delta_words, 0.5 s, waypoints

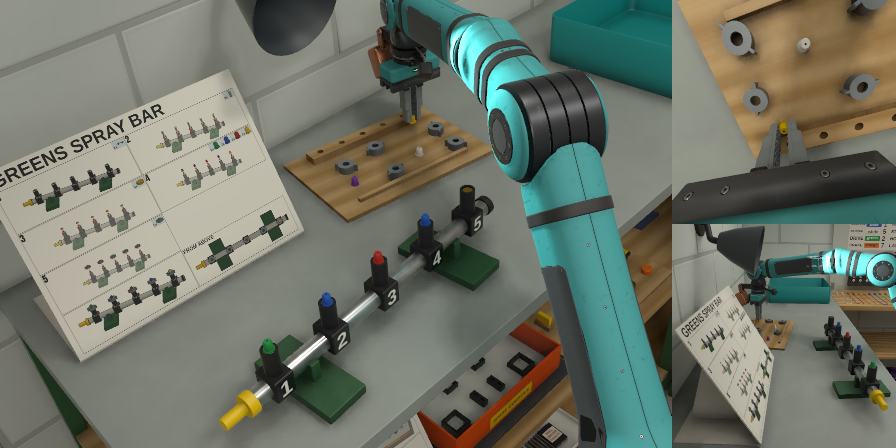R 75 740 1297, 0 100 0, -87 0 -49, 11. Base. Camera 782, -6 61 79, 99 10 0

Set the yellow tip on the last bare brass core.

R right 16 up 66 near 96 tipaway 0 close 2 B500500500
